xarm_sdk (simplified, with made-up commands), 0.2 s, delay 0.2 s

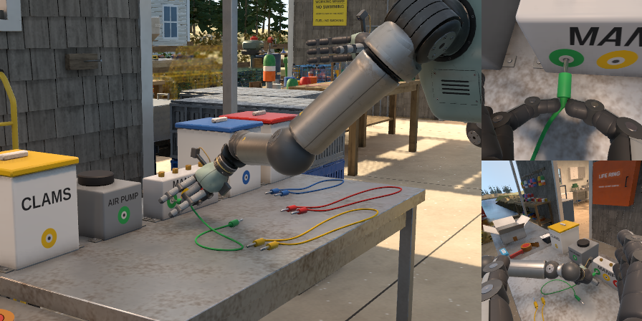R 501 -60 1247, 44 89 -7, 89 -45 -5, 126, tips 0 -75 145, 23 74 147, 0 74 147, -23 74 147. L 757 187 844, 65 23 -73, 20 -97 -13, 4, tips 0 13 128, 23 -92 137, 0 -9 130, -23 -92 137. Base. Camera -575 1431 1286, 67 -73 -17, -74 -68 0
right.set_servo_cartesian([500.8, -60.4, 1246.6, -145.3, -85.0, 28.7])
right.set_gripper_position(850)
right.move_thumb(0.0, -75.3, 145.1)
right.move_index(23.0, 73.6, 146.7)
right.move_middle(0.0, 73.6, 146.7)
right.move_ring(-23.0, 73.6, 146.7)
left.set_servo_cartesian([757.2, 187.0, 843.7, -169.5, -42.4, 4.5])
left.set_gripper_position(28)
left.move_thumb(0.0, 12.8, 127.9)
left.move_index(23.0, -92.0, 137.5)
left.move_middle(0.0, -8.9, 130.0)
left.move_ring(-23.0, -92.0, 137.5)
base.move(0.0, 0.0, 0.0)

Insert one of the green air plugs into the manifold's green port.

right.set_servo_cartesian([500.5, -60.8, 1246.6, -145.9, -85.1, 29.3])
left.set_servo_cartesian([763.8, 189.1, 848.6, -169.8, -42.5, 6.8])
left.set_gripper_position(0)
left.move_thumb(0.0, 6.3, 124.9)
left.move_index(23.0, -88.3, 139.8)
left.move_middle(0.0, 2.6, 123.6)
left.move_ring(-23.0, -88.3, 139.8)
base.move(0.1, 0.0, 0.0)
